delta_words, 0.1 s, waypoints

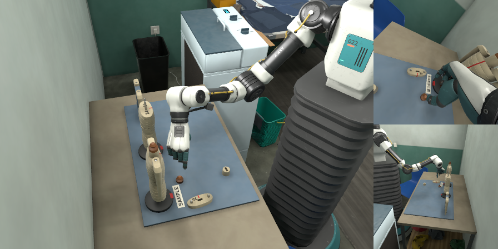R -4 829 715, 8 100 -2, -8 -1 -100, 35, tips 15 12 124, 15 81 126, 6 43 74, -10 40 66, -21 39 59. Base. Camera 979, 0 68 73, 100 0 0

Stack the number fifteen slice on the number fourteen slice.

R right 19 down 26 near 30 ccw 10 tipleft 1 close 1t500500500i500500500m500501499r500500500l500500499 B500499500
